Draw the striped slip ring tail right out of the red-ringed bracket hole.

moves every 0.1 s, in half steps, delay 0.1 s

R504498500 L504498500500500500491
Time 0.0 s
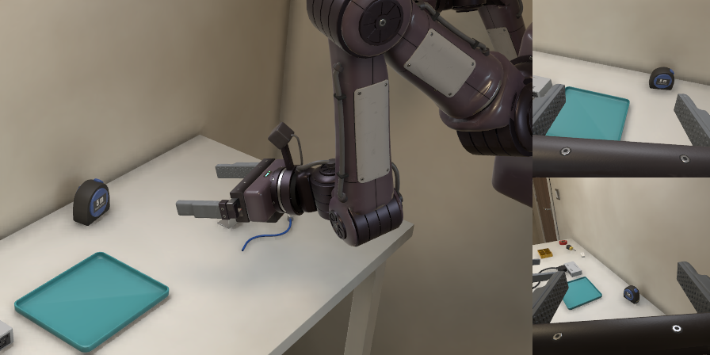C531 R542625605406507467467488594110e643684624 L486670522413529540541500591110e530581475

L504504512e498506487
L505514531499500497481e502520471
L505524550497500493500e499522471
L506532567495500490477
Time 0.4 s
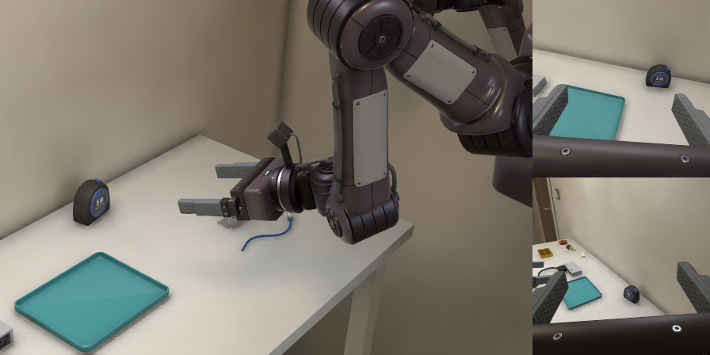C531 R542624605406507467467488594110e643684625 L486673527413531539541500591098e530583472

L507532570494500487500e494498510
L508526559494500487500e503486511
L511522551494500487500e508504479
L511522544494500487490
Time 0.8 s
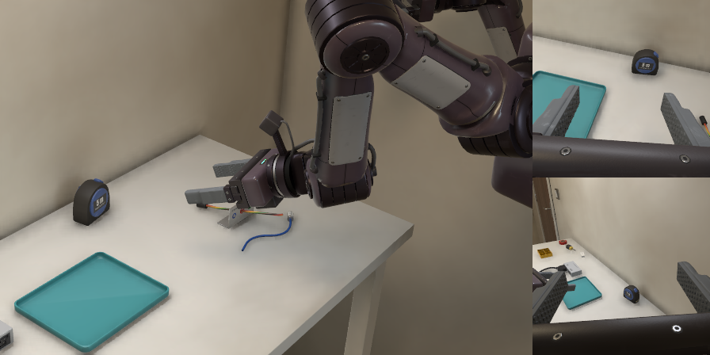C531 R542625605406507467467488594110e643684625 L486679542416540538541500591082e529585472

L508520533495500490500
L505516526496502491500
L506514525496502491500
L507514527496502491500
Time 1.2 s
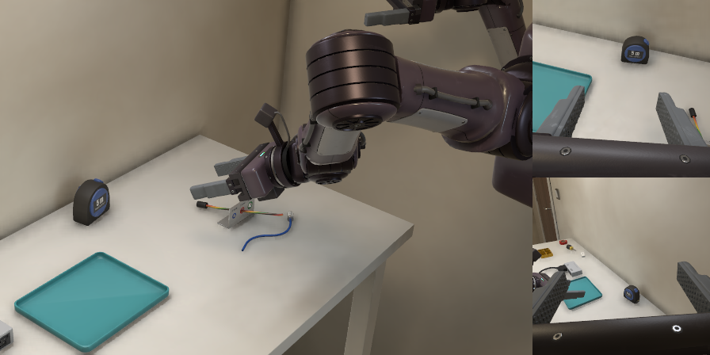C531 R542624605406507467467488594110e643684625 L487683549420547537541499591072e529597461

L507512527495500492500e496618467
L504510524495498492500
L502514520494498491491
L506516525495500490500e531688503
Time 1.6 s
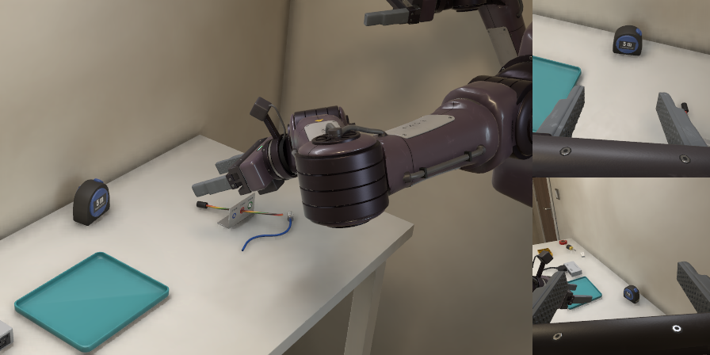C531 R542625605406507467467488594110e643684625 L487686555423553534540500591072e528623453

L508518533496500488500e522660541
L510518541494502487500e512636568
L509518543494502487500e506610583
L508516537495500490491e502584585
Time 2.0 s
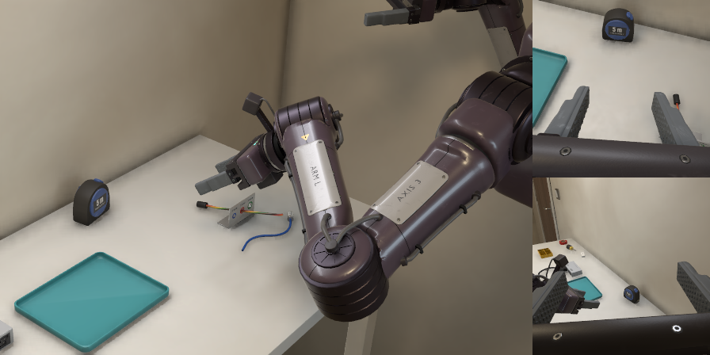C531 R542624605406507467467488594110e643684625 L488690563428562533541500591063e534658460

L507514527495500490500e501560575
L505512522496500491500
L505510519497498493500
L507504527497500493500e528564580
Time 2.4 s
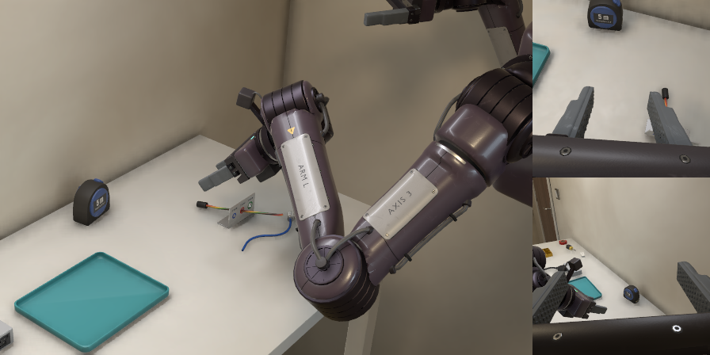C531 R542625605406507467467488594110e643684625 L489693570433568530541500591054e534672475

L506500532497502493500e575596600
L505512522495500492500e597590594
L506518513494498491500e571554576
L506518525494498487490e549528584
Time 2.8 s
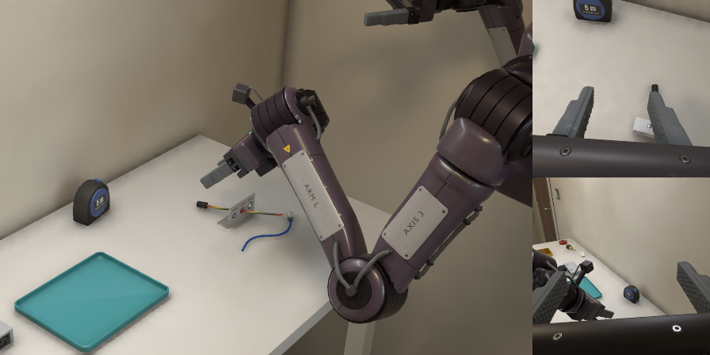C531 R542625605406507467467488594110e643684625 L489696575437573529541500591054e548690494

L505526553491498480500e543514606
L508538568488498474500e527502601
R502500501 L505542564486500473500e505488576
L502538550489500477500
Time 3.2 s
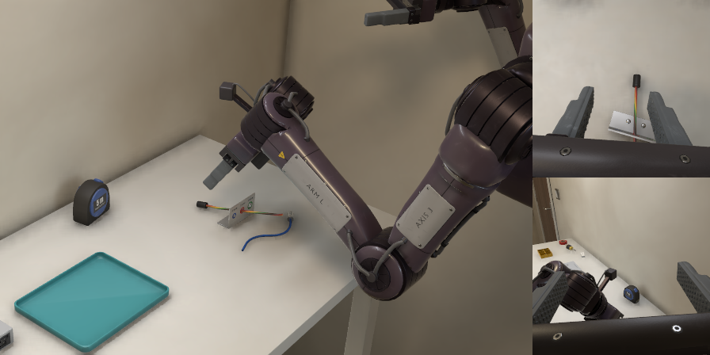C531 R542625605406507467467488594110e643684625 L490703587451584522541500591047e559694516

L500532531494500482500
L499522513497500489500
L498508503
hold
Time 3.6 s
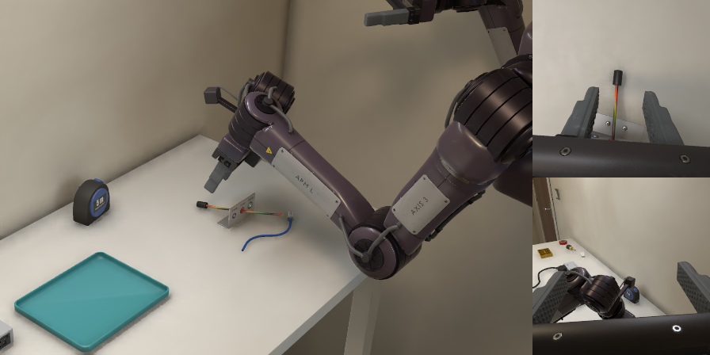C531 R542625605406507467467488594110e643684624 L490710593462591517541500591044e558691525

hold
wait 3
L502498497
hold
L504498498498500499500
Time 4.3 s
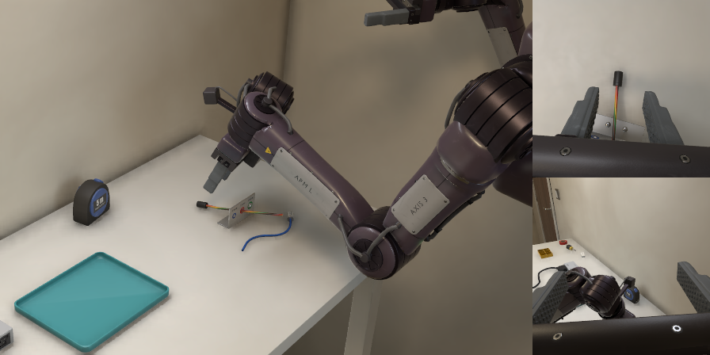C531 R542625605406507467467488594110e643684624 L490710593461591518541500591044e558691525

hold
hold
L493512500502500501497
L485528502502500501493
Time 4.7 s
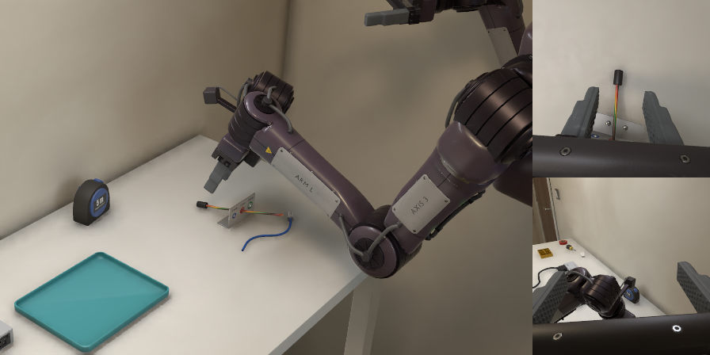C531 R543625605406507467467488594110e643684624 L490710593462591517541500591044e558691526

L480538502500502500500
L481542505500502500490
L484536504
L489524503500502500496
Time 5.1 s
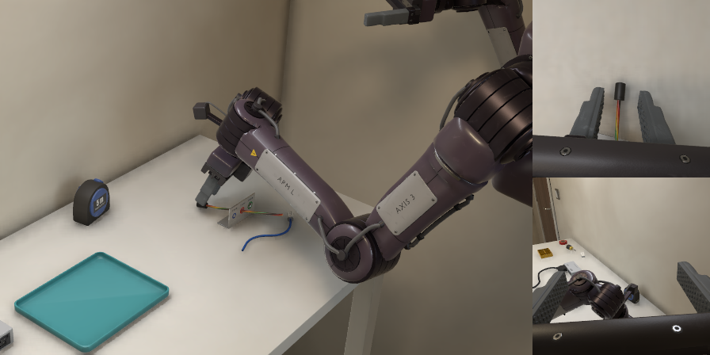C531 R542625605406507467467488594110e643684624 L485719594462591517541500591034e549689517

L495514501
L499508502
hold
hold
